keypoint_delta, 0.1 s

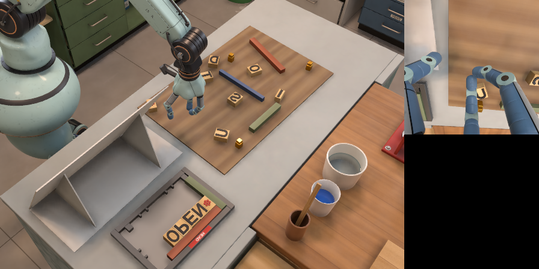R -32 1024 895, -2 100 1, 91 1 42, 36, tips 0 -58 146, 8 5 146, -8 5 147. Base. Camera 1116, 1 79 62, 100 -1 0

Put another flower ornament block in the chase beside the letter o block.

R487500519496499491473500524t500500500i500500500m500500499 B500500500
